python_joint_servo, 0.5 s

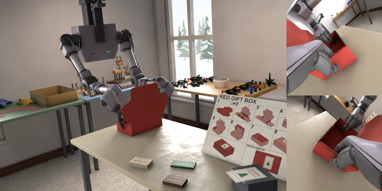R joints 31 -10 64 25 -96 -90, 528 -94 802, 1 -6 -100, -13 99 -6, 3, tips 15 39 124, 21 57 125, 5 57 124, -12 43 56, -28 40 50. L joints 16 3 83 53 -88 -80, 495 132 801, 8 -25 -97, -13 96 -25, 6, tips 16 -34 123, 21 -54 124, 5 -54 125, -12 -44 56, -28 -41 51. Torso joints 494. Base. Camera 1971 -781 1366, -84 49 -23, 52 85 -9
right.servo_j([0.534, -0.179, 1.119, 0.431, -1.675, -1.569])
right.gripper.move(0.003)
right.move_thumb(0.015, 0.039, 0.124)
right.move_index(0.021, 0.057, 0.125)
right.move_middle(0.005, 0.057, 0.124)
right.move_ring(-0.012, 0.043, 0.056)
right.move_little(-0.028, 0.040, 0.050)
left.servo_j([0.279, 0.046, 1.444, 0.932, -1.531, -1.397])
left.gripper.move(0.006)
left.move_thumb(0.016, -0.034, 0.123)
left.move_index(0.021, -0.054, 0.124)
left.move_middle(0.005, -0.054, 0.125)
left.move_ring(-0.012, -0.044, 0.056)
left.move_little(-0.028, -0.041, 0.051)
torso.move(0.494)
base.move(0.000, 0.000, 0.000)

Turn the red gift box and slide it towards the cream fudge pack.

right.servo_j([0.528, -0.179, 1.128, 0.424, -1.682, -1.567])
right.gripper.move(0.000)
right.move_thumb(0.021, 0.073, 0.105)
right.move_index(0.020, 0.043, 0.120)
right.move_middle(0.005, 0.046, 0.120)
left.servo_j([0.294, -0.019, 1.447, 0.746, -1.588, -1.345])
left.gripper.move(0.000)
left.move_thumb(0.019, -0.063, 0.110)
left.move_index(0.020, -0.040, 0.118)
left.move_middle(0.005, -0.039, 0.117)
left.move_ring(-0.012, -0.043, 0.056)
left.move_little(-0.028, -0.040, 0.052)
torso.move(0.492)
